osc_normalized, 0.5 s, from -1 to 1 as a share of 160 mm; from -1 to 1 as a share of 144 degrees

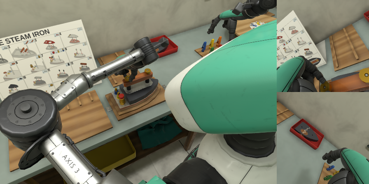R 381 -419 242, 1 0 -100, 98 -20 1, 96, tips 15 -12 123, 24 106 124, 6 106 125, -10 40 66, -21 39 59. L 517 -51 150, 5 1 -100, -100 -7 -5, 7, tips 16 -32 123, 15 -64 125, 7 -45 63, -10 -43 56, -22 -42 51. Base. Camera 73 240 655, 53 -40 -75, -63 -78 -2

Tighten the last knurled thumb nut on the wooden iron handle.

[0.000, 0.000, 0.000, 0.000, 0.000, 0.000, -1.00, 0.000, 0.000, 0.000, 0.000, 0.000, 0.000, 0.000, 0.000, 0.000, 0.000, 0.000, 0.000, 0.000, 0.000, 0.000, 0.003, 0.003, 0.001, -0.001, -0.001, -0.006, 1.00, -0.007, 0.001, 0.003, 0.000, 0.000, 0.000, 0.000, 0.000, 0.000, 0.000, 0.000, 0.000, 0.000, 0.000, 0.000, 0.000, 0.000, 0.000]
